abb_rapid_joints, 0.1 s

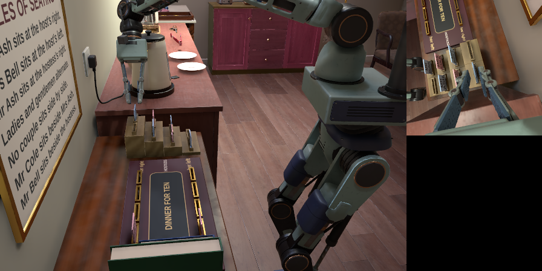R joints 3 67 -31 54 -127 -85 -134, 648 -54 77, -7 47 -88, 99 15 1, 22. Torso joints 408. Base. Camera 400 979 483, 2 -89 -46, -100 -3 1
MoveAbsJ [3.1,66.6,-30.5,54.1,-127.1,-84.8,-134.3], vmax, fine, tool0;
g_MoveTo 22.0;
Set_torso [408.5];
Set_base [0.0,0.0,0.0];

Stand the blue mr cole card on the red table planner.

MoveAbsJ [3.4,68.6,-30.1,53.4,-126.7,-83.8,-134.6], vmax, fine, tool0;
Set_base [-0.2,0.1,0.0];
